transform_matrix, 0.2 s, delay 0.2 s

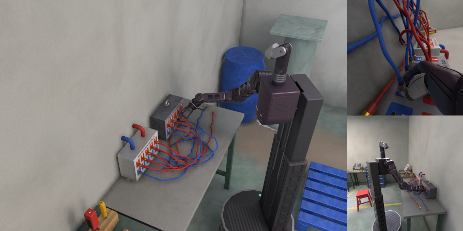R 495 -420 50, 55 -32 -77, 52 86 1, 12, tips 16 28 103, 17 53 106, 7 52 105, -8 36 47, -18 35 43. Base. Camera 683 1366 1508, -6 -78 -62, -99 10 -3
matrix: -0.660 0.515 0.547 0.495 0.402 0.857 -0.323 -0.420 -0.635 0.006 -0.772 0.050; gripper: 0.012; thumb: 0.016 0.028 0.103; index: 0.017 0.053 0.106; middle: 0.007 0.052 0.105; ring: -0.008 0.036 0.047; little: -0.018 0.035 0.043
base: 0.000 0.000 0.000

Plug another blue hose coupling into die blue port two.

matrix: -0.649 0.527 0.548 0.507 0.404 0.850 -0.339 -0.433 -0.644 0.001 -0.765 0.050; gripper: 0.000; thumb: 0.017 0.059 0.087; index: 0.017 0.032 0.097; middle: 0.004 0.033 0.095; little: -0.018 0.034 0.044
